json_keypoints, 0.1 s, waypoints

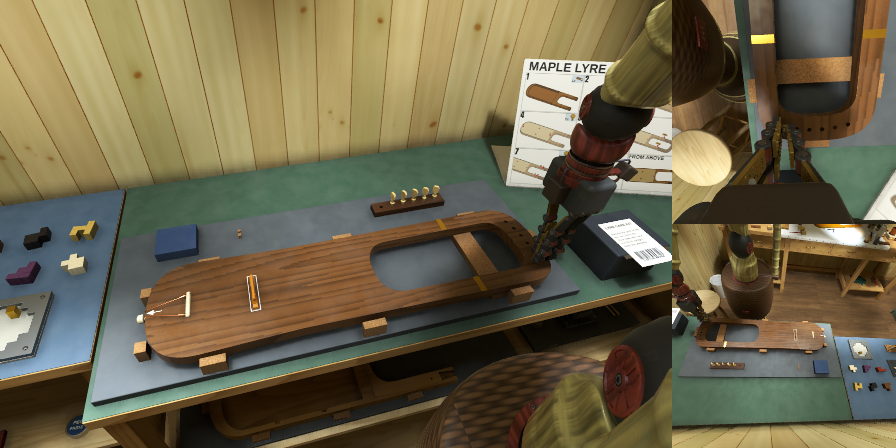R 390 -180 83, 0 1 -100, 100 6 0, 8. Camera -37 298 622, 72 -14 -68, -19 -98 0
{"arm": {"points": [390.6, -180.9, 203.2, 376.3, -181.1, 83.3, 404.2, -179.4, 83.2]}}

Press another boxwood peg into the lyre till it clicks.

{"arm": {"points": [391.0, -181.1, 204.2, 375.9, -181.3, 84.3, 404.8, -179.8, 84.1]}}
